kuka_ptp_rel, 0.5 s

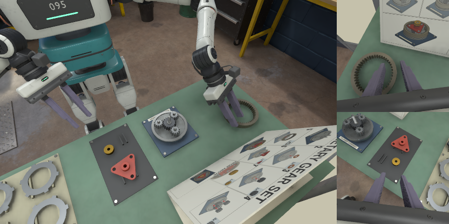R joints 61 30 -53 126 -124 101 44, 448 -56 119, 43 27 -86, 54 -84 0, 40. L joints 81 61 -92 92 -134 65 74, 620 444 35, 56 32 -77, 50 -87 0, 40. Torso joints 355. Camera 863 72 591, -55 23 -81, 41 91 -2

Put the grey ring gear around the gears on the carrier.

L: PTP_REL {A1 -2.21, A2 -0.71, A3 -0.47, A4 -1.07, A5 -1.93, A6 -1.92, A7 1.69}
L: GRIP(0.2)
